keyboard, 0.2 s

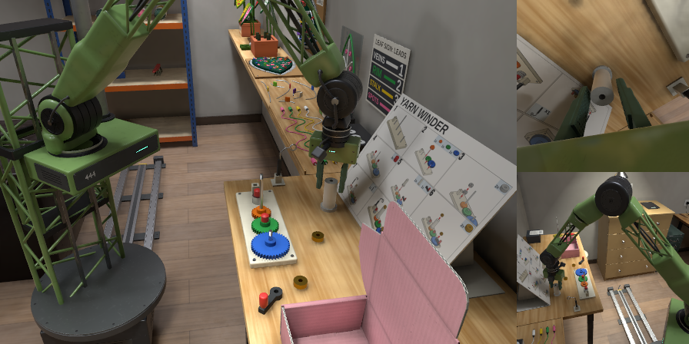R 179 522 863, 0 100 0, -94 0 35, 44. Base. Camera 580, 0 48 88, 100 0 0

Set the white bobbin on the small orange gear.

> x22
